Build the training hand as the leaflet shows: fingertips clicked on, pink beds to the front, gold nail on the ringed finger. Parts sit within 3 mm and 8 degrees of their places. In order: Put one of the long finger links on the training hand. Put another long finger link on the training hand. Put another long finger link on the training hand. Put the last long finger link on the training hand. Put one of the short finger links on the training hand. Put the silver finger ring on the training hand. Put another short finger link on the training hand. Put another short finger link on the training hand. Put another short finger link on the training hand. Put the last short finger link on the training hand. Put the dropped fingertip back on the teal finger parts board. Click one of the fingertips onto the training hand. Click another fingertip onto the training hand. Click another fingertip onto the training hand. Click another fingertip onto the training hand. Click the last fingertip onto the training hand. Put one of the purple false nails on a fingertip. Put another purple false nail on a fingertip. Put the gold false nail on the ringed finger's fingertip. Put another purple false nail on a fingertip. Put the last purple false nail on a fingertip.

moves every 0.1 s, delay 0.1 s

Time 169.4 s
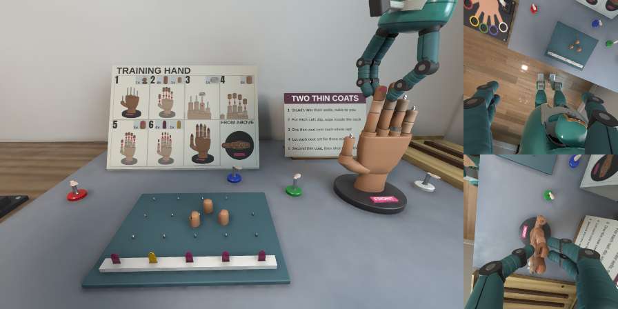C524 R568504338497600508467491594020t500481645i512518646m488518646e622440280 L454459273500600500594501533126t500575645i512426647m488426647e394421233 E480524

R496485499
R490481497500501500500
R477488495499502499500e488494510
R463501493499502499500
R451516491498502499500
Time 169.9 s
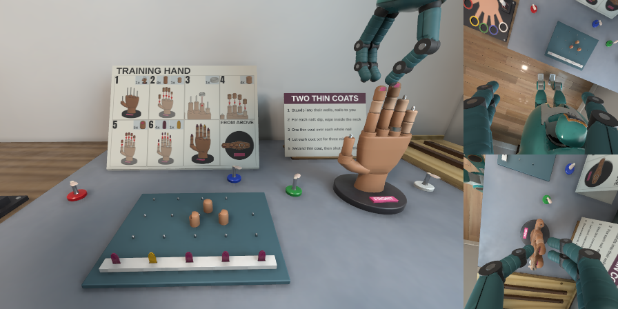C524 R563498337497600508469492595020t500481645i512518646m488518646e620438282 L454459273499600500594501533126t500575645i512426647m488426647e394420233 E480524

R445529490498503500500
R442535489498504500500e464508532
R442538489498504499500
R442539489499503499500
R442540489499503500500
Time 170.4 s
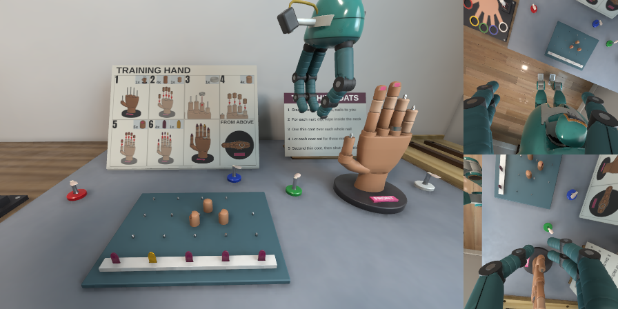C524 R534512331499600504474496596020t500481645i512518646m488518646e602442298 L454459273499600500594501533126t500575645i512426647m488426647e394421233 E480524

R441540488498503501500
R442540488498503500500
R445539489499503500500e445523515
R449538490499503500500e449522509
R461533493
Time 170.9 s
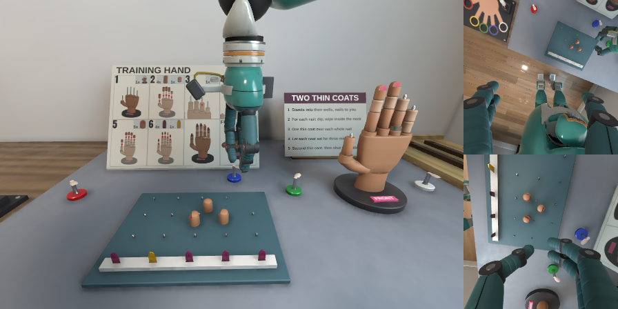C524 R503534325500600501479499598020t500481645i512518646m488518646e573454310 L454458273499600500594501533126t500575645i512426647m488426647e394420233 E480524

R475527495500501501500
R488517498500501501500
R496508500
R499503500
hold
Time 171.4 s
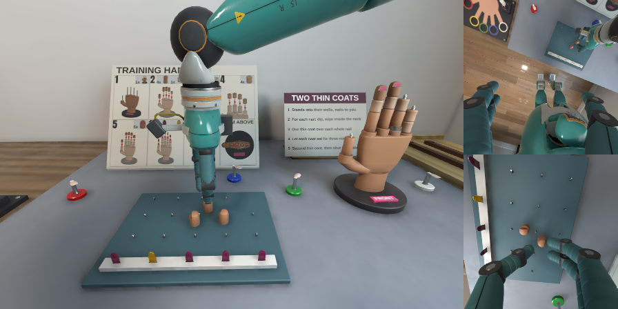C524 R490546323500600500482500598020t500481645i512518646m488518646e560462312 L454458273499600500594501533126t500575645i512426647m488426647e394420233 E480524

hold
hold
R501505501
R501510501
R501512500
R500511500
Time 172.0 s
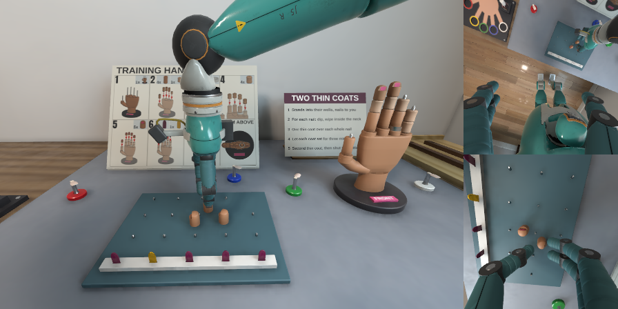C524 R490549323500600500482500598020t500481645i512518646m488518646e560464312 L454458273500600500594501533126t500575645i512426647m488426647e394421233 E480524

R500509500
R500506500t500504500i500496500m500497500
R500504500t500505500i500495500m500496500
R500503500
Rt500505500i500495500m500496500
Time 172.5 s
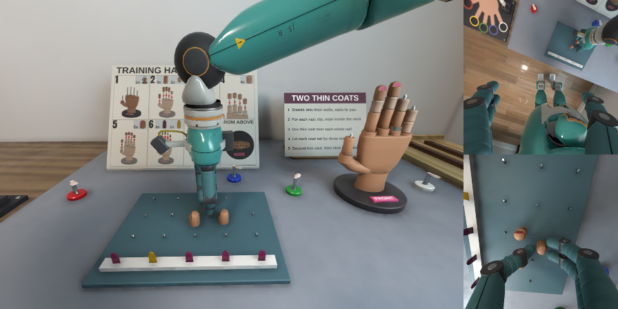C524 R491553323500600500482500598015t500484645i512516647m488516646e560466312 L454458273500600500594501533126t500575645i512426647m488426647e394420233 E480524

Rt500505500i500495500m500496500
Rt500499500i500500499m500496500
Ri500500499m500499500
Rt500513495i500490496m500493497
R500498500t500524488i500482493m500486493
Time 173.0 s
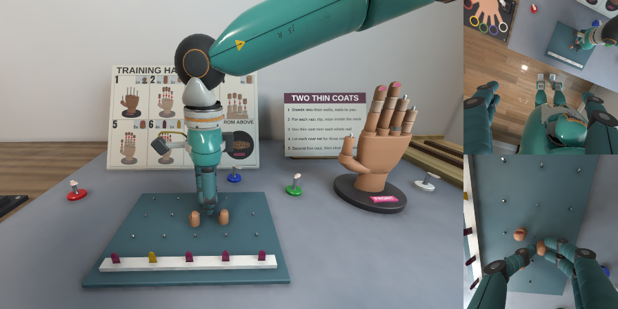C524 R490553323500600500482500598011t500485646i512514647m488512647e559467312 L454458273500600500594501533126t500575645i512426647m488426647e394420233 E480524

R501495500500501500500t500524488i500482493m500485493
R504486501500505500500t500520489m500485493
R510478502500510500500
R521469504500520500500t500519490
R533464506500531500500
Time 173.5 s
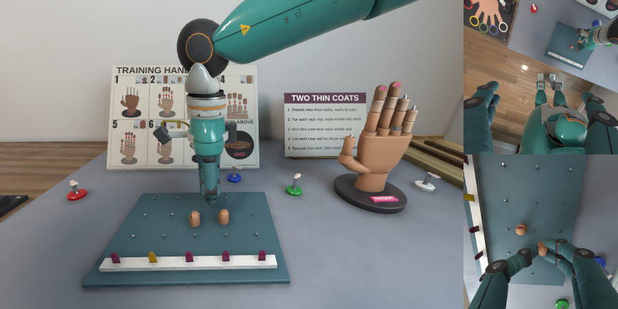C524 R493547323500600501489499599005t500490644i512512646m488511646e562463312 L454458273500600500594501533126t500575645i512426647m488426647e394420233 E480524

R542461508500540500500t500521489i500482492m500483492
R548461509500545500500t500523487i500480491m500481491e545471490
R550461509500547500500t500526485i500477489m500479490e545471486
R550461509500548499500t500527483m500478489e544475482
R550460510500548499500e540478480
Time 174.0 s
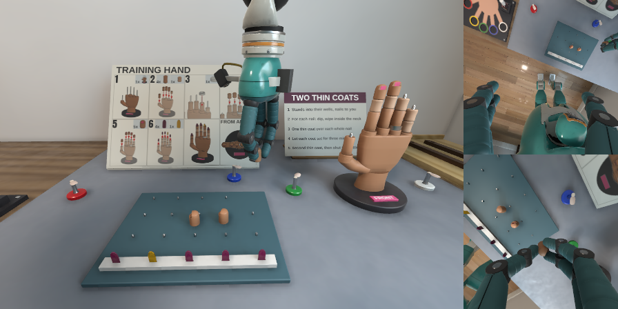C524 R512529327500600502551499586005t500490644i512512646m488511646e585449307 L454458273500600500594500533126t500575645i512426647m488426647e394421233 E480524

R549461510499547499500t500527484e537479478
R550463509499548499500
R549461510500547499500
R549461510499547499500
R550461510499548499500
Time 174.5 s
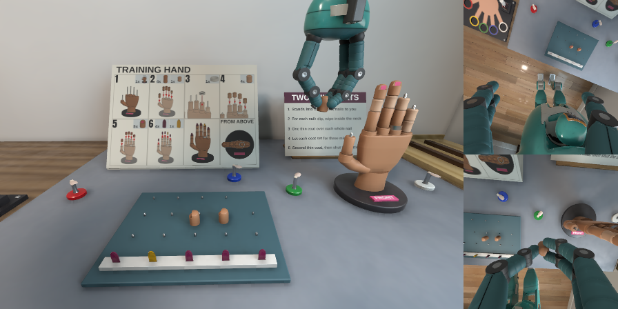C524 R542505333502600501600498505004t500490644i512511646m488511646e605438295 L454458273500600500594500533126t500575645i512426647m488426647e394420233 E480524

R550465510499548499500
R550471510499547499500
R547487510499545499500e516496482
R542504509500541499500
R533518507500532499500t500524486i500478489m500480490
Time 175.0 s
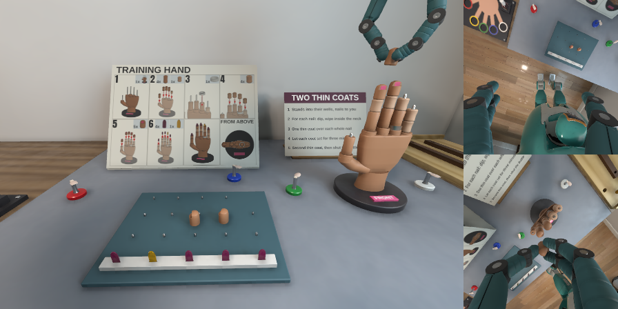C524 R569490338502600497567497426004t500490644i512511646m488511646e617435283 L454458273500600500594500533126t500575645i512426647m488426647e394420233 E480524

R522526505499521499500t500519491i500483493m500484493
R511520503500511500500t500518491m500485493
R504511501
hold
hold
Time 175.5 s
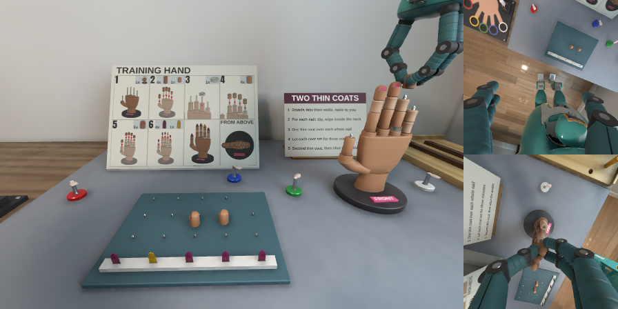C524 R579499340501600497537496407005t500489645i512511646m488511646e621438280 L454459273500600500594501533126t500575645i512426647m488426647e394421233 E480524

hold
hold
hold
R499502501500496498500
R499504501500492497500
R499506501500493498500
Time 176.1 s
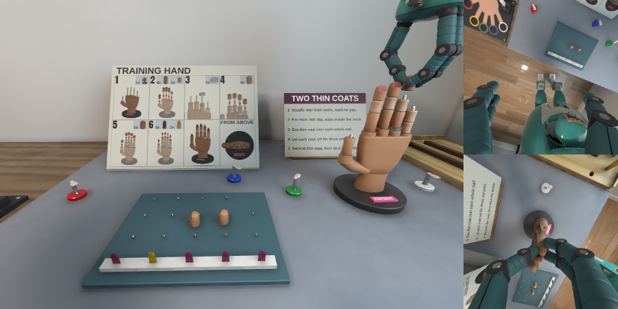C524 R579500340503600497541496409005t500489645i512511646m488511646e621438280 L454459273500600500594501533126t500575645i512426647m488426647e394421233 E480524

R500505500
R500505500
R500505500
R499507500t500520489i500482491m500484492
R499508500t500523487i500480490m500481491
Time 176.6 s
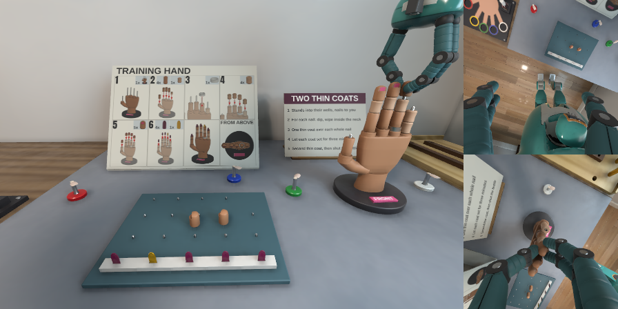C524 R579502340504600497545495411005t500489644i512511646m488511646e620438281 L454459273500600500594501533126t500575645i512426647m488426647e394421233 E480524

R500509500t500526485i500478489m500479490
R500509500t500527484i500477488m500478489
R500509500t500526485i500477489
R499508500
hold
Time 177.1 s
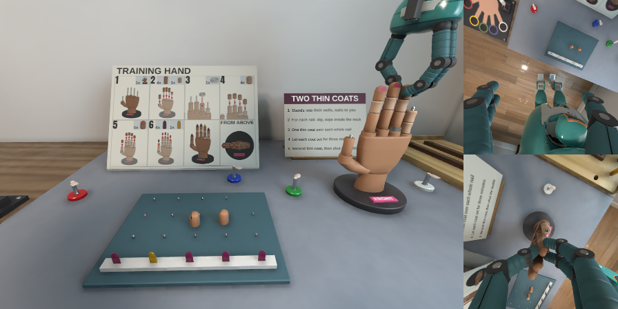C524 R579504341504600497545495411004t500490644i512511646m488510645e620439282 L454459273500600500594500533126t500575645i512426647m488426647e394421233 E480524

hold
R500505500
R500502500
R500500500
R499498500
R499497500
Rt500521489i500480491m500483492
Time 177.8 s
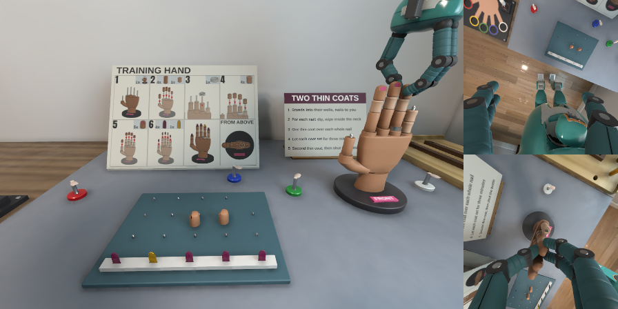C524 R579503340505600497545495411004t500490644i512511646m488510645e620439281 L454459273500600500594501533126t500575645i512426647m488426647e394421233 E480524

Ri500481491
Rt500524487i500478490m500480490
Rt500526484i500476488m500478488
hold
Rm500478489
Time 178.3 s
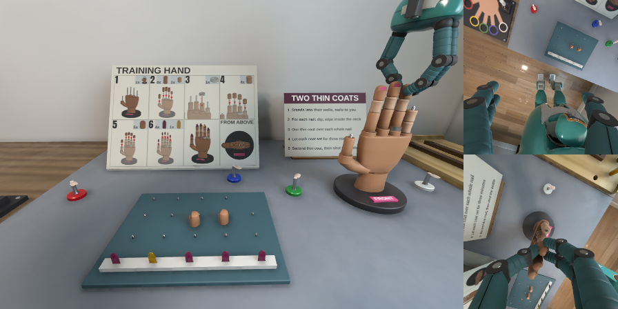C524 R579503340504600497545495411004t500490644i512511646m488511645e620438281 L454458273499600500594501533126t500575645i512426647m488426647e394420233 E480524

R499500500
R499501500t500520489i500482491m500483492
Rt500507497i500493498m500494498
R499502500t500499500i500501500m500501500
Rt500498500i500502500m500502500
Rt500497500i500503500m500503500
R500502499t500496500i500504500m500503500
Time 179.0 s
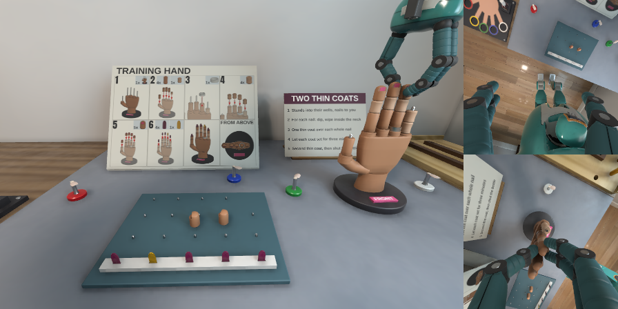C524 R579503340504600497545496411008t500488645i512513646m488513646e620439281 L454459273500600500594501533126t500575645i512426647m488426647e394421233 E480524

Rt500495500i500505500m500505500
Rt500495500i500505500m500506500
Rm500503500
Rt500498501i500501501m500501501
hold
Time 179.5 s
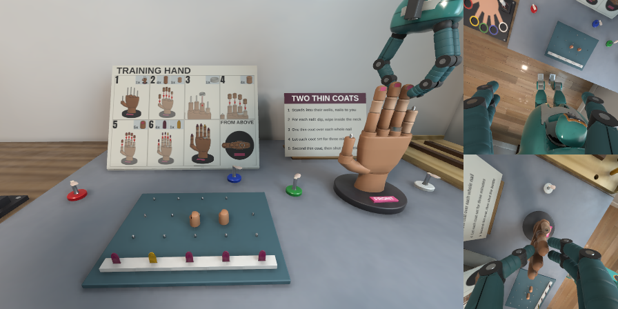C524 R579504340504600497545495411021t500481645i512519646m488519646e620439281 L454459273500600500594501533126t500575645i512426647m488426647e394421233 E480524

R500500500i500499500
R500499500
R500496500
R499492500
R496484499500499500500
R490477497500497500500
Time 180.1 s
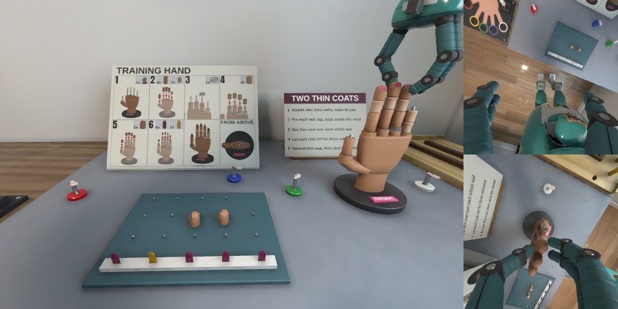C524 R579501340504600497545495411021t500481646i512519647m488519647e620438281 L454459273500600500594501533126t500575645i512426647m488426647e394421233 E480524

R476479493500494500500
R462488488500490501500e488493509
R450505484500486501500e484495514
R444521483500485501500e480499520
R440534482500484501500
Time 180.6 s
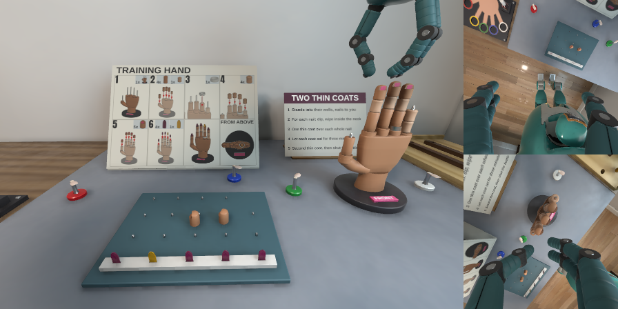C524 R560497335504600498560496420021t500481646i512519647m488519647e616435285 L454459273500600500594501533126t500575645i512426647m488426647e394420233 E480524

R440540482501484501500
R439546481500483501500
R439546482500483502500
R439546482500484502500e454518528
R440546482501484502500
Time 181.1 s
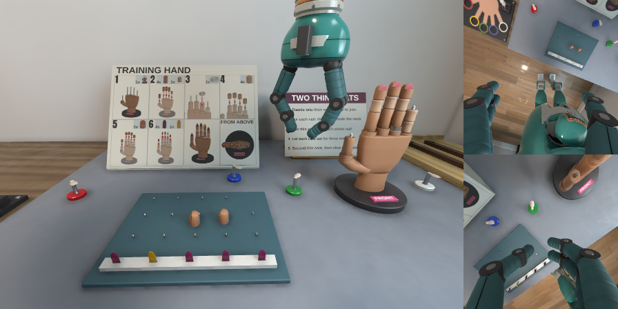C524 R527519325502600499582498442021t500481646i512519647m488519647e597441300 L454458273499600500594501533126t500575645i512426647m488426647e394420233 E480524

R442545482501484502500
R446544483500485502500
R458538487500489501500
R471531492500492501500
R485520496
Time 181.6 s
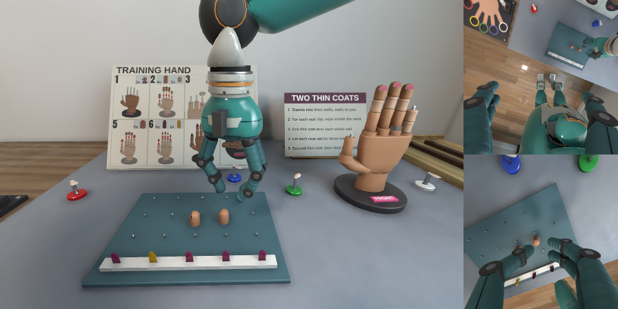C524 R500542316501600500594499465021t500481646i512519647m488519647e571455311 L454458273499600500594501533126t500575645i512426647m488426647e394420233 E480524

R495510499
hold
hold
R500500500
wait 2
R501505500500499500500
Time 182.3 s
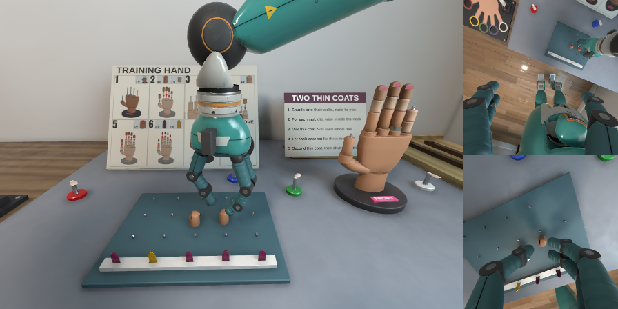C524 R497546316500600500594500467021t500481646i512519647m488519647e566459312 L454458273500600500594501533126t500575645i512426647m488426647e394420233 E480524

R502510501
R501512501
R500511500
R500509499e497502500
R500506500t500505500i500496500m500495500
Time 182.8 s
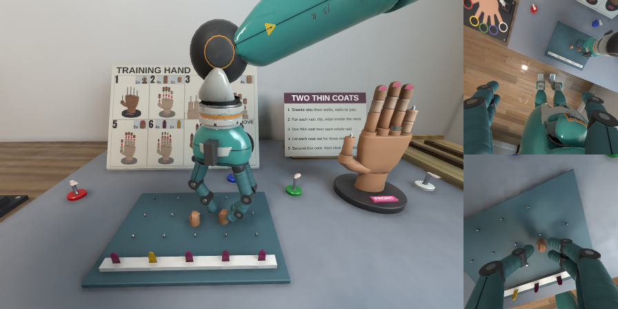C524 R498551316500600500595500468021t500481646i512519647m488519647e566462312 L454458273500600500594501533126t500575645i512426647m488426647e394420233 E480524

R500504501i500495500m500494500
R500504500t500505500i500495500m500494500
Rt500505500i500495500m500494500
Rt500505500i500495500m500494500
Rt500506498i500496499m500495498
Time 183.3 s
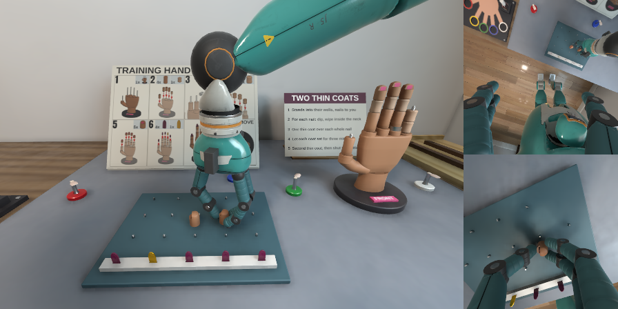C524 R498553316500600500595500468011t500486646i512514647m488513647e565462312 L454459273500600500594501533126t500575645i512426647m488426647e394421233 E480524

Rt500517491i500487494m500487493
Rt500527484i500479490m500479489
R501498500500499500500t500529482i500476488m500479489
R502495501500498500500i500475487m500479489
R507487503500493500500
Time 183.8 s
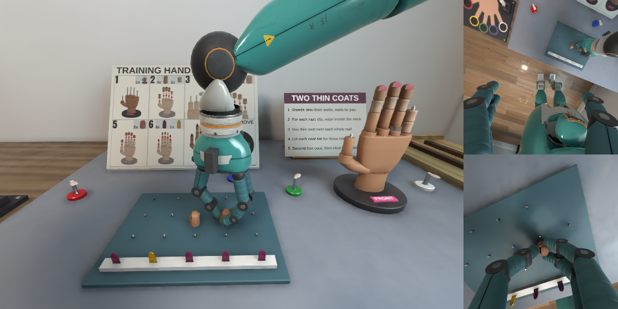C524 R498553316500600500595500469004t500490644i512513647m488509646e565462312 L454459273500600500594501533126t500575645i512426647m488426647e394421233 E480524

R515480505500486500500t500527484
R529472510500474499500
R541467514500464499500
R548464517500457499500
R551464518500454499500
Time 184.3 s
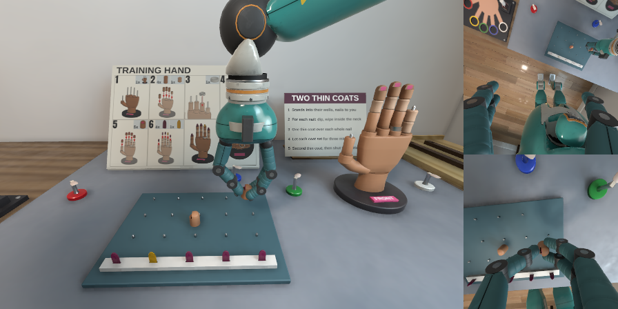C524 R509541320501600500600499505004t500490644i512513647m488509646e578454310 L454458273500600500594500533126t500575645i512426647m488426647e394420233 E480524

R551464519501453498500e545477480
R552464519501452498500e543479477
R551465518501452498500e540483475
R550468517501454499500
R548474517501456499500
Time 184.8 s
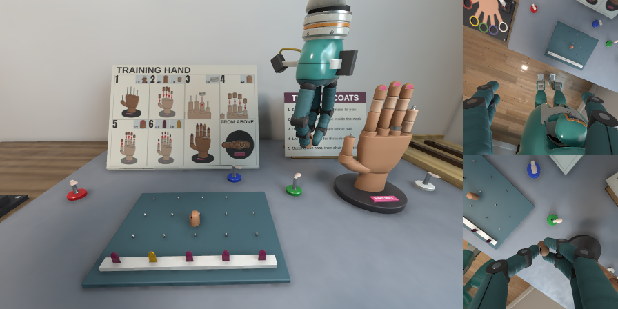C524 R537521330502600503561497579004t500490644i512513647m488509646e602443298 L454458273500600500594500533126t500575645i512426647m488426647e394420233 E480524

R546485516500458499500
R535497513500467499500t500526484i500474486
R524507509501478499500
R512509505501488499500
R504507502
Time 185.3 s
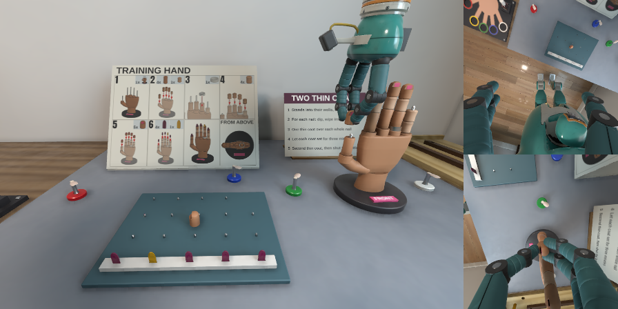C524 R558516337500600504501496600004t500490644i512513646m488509646e615442288 L454459273500600500594500533126t500575645i512426647m488426647e394421233 E480524

R500503501500499500500
R500501500
hold
hold
hold
R500503499503502499500
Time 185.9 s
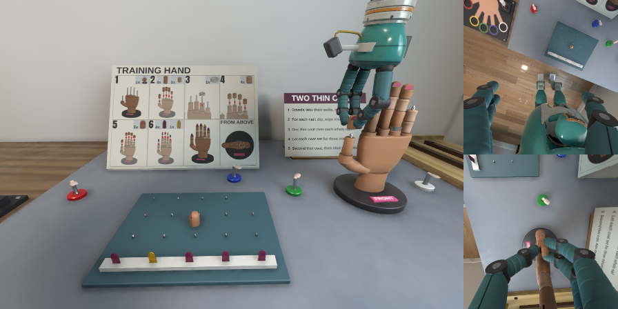C524 R559517338500600505496495600004t500490644i512513646m488509646e615443288 L454458273500600500594501533126t500575645i512426647m488426647e394421233 E480524

R501505498505504499500
R501506498504504500500
R500506500
R500505500
R500505500
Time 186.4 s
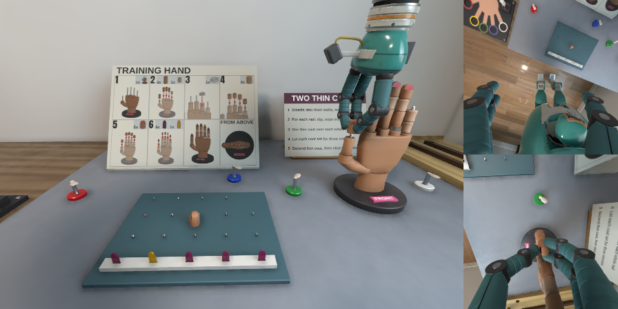C524 R559520337501600510501490600004t500490644i512513646m488509646e616443287 L454458273500600500594501533126t500575645i512426647m488426647e394421233 E480524

R499506500
R499507500t500526485i500473485m500480490
R500509500
R500510500
R500510500
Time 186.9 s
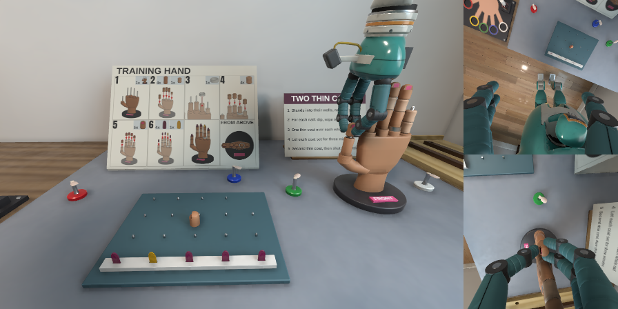C524 R560521338501599510501490599004t500490644i512512646m488509645e616444287 L454459273500600500594500533126t500575645i512426647m488426647e394421233 E480524

R499509500
hold
hold
R500505500
R500502500m500481492
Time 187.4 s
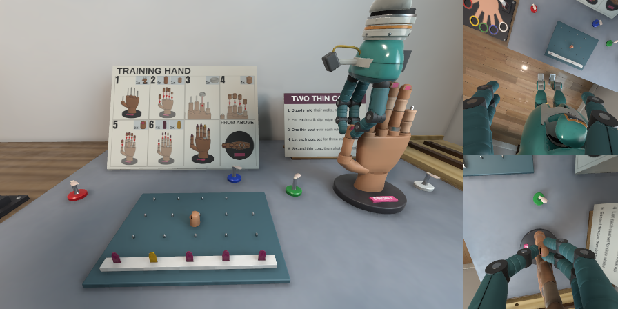C524 R559522338501599511501489599004t500490644i512512646m488509645e616444288 L454459273500600500594500533126t500575645i512426647m488426647e394421233 E480524

R500500500
R499498500
R499498500
R499498500
hold
hold
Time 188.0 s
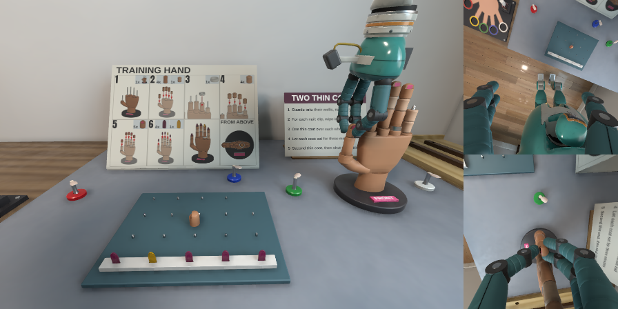C524 R560521337501600510501490600004t500490644i512512646m488509646e616444287 L454458273499600500594501533126t500575645i512426647m488426647e394420233 E480524

R499500500
R499502500t500520489i500479490m500485493
Rt500507497i500493497m500495498
Rt500499500i500501500m500501500
Rt500498500i500502500m500502500
Rt500497500i500503500m500503500
Rt500497500i500503500m500505500
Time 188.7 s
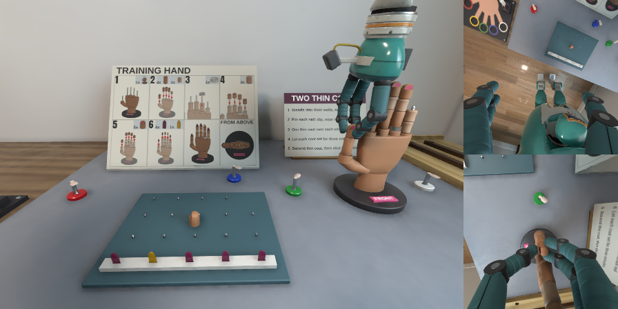C524 R560522337501600510501490600008t500487645i512514647m488510646e616444287 L454459273500600500594501533126t500575645i512426647m488426647e394421233 E480524

Rt500494501i500505500m500509501
Ri500504500m500509501
Ri500501500m500507500
Rm500502500
Rm500499500
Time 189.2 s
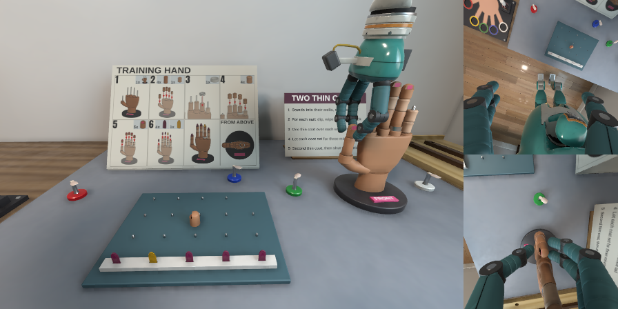C524 R559522337501600510501490600021t500481645i512519647m488519647e616444287 L454458273500600500594501533126t500575645i512426647m488426647e394420233 E480524

hold
hold
R500497500
R500492499
R496483498500502500500e499493499
R490477497500507500500e494489502
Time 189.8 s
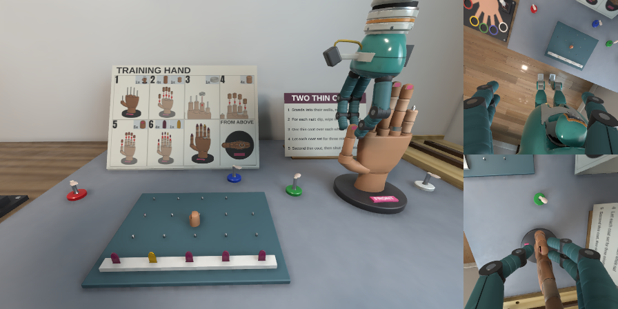C524 R559520337501600510501490600021t500481646i512518647m488519647e616443287 L454458273500600500594501533126t500575645i512426647m488426647e394420233 E480524

R477481493499516500500
R464489489498524500500
R452505486498531501500
R444517484498537501500
R441525482498540501500
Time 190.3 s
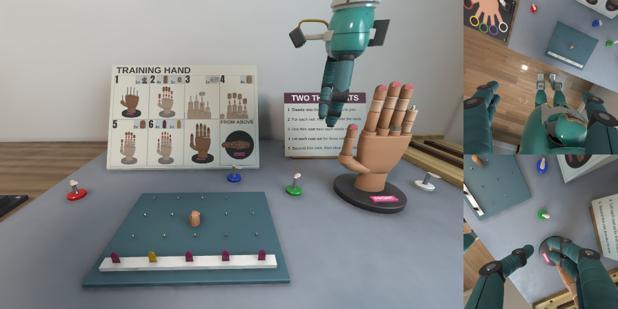C524 R541515332503600507541492591021t500481646i512518647m488519647e608440294 L454458273499600500594501533126t500575645i512426647m488426647e394420233 E480524

R442527483498540502500e452510527
R442528483499540503500
R442528482499540503500
R442528482499540502500
R443528482499540503500
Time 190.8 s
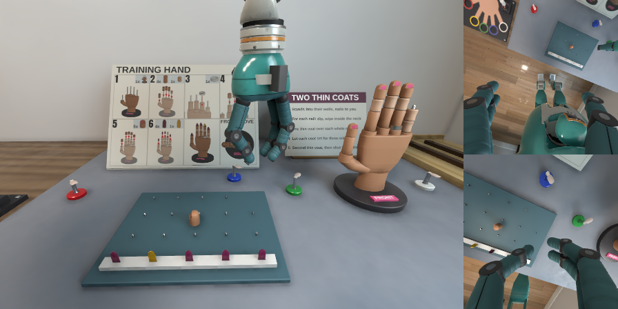C524 R510529322503600501592496540021t500481646i512518647m488519647e581447308 L454458273499600500594501533126t500575645i512426647m488426647e394420233 E480524

R446529483500537503500
R454527486500532502500e456517503
R468524490500523501500e467513500
R480519494501514502500
R492513497501506501500
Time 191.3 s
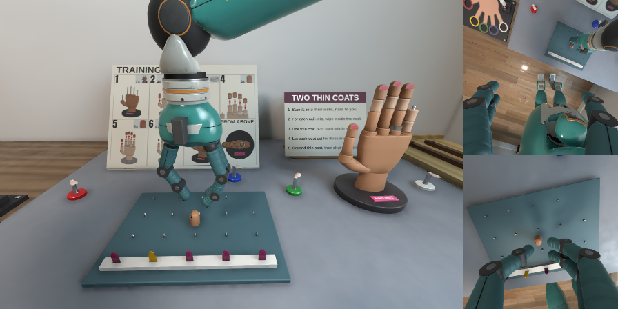C524 R486544315501600500599499485021t500481646i512518647m488519647e556457312 L454458273499600500594501533126t500575645i512426647m488426647e394420233 E480524

R498506500
hold
hold
hold
R501505500
R501510501
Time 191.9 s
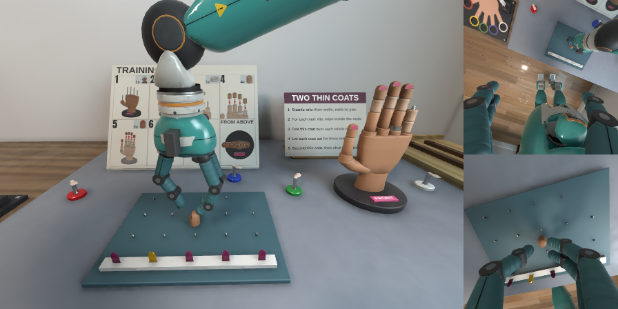C524 R485546315500600500598500482021t500481646i512518647m488519647e554459311 L454458273500600500594501533126t500575645i512426647m488426647e394420233 E480524

R500513501
R500512501
R500509500
R500506500t500505500i500496500m500496500
R500504500i500495500m500495500
